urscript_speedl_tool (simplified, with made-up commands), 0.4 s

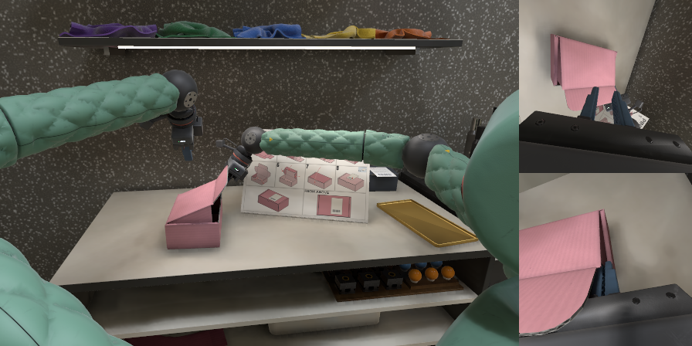R -141 416 1057, -60 79 -10, -12 4 99, 2. L -189 235 882, -5 81 58, -7 -59 81, 25. Base. Camera 505, 0 32 95, 100 0 0

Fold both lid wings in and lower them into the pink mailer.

right: speedl(in_tool([0.024, 0.001, -0.054, -0.05, 0.00, 0.00]), a=5)
right: rq_move(255)
left: speedl(in_tool([0.102, -0.016, -0.014, 0.00, 0.00, 0.00]), a=5)
left: rq_move(197)
set_base([0.000, 0.001, 0.005])
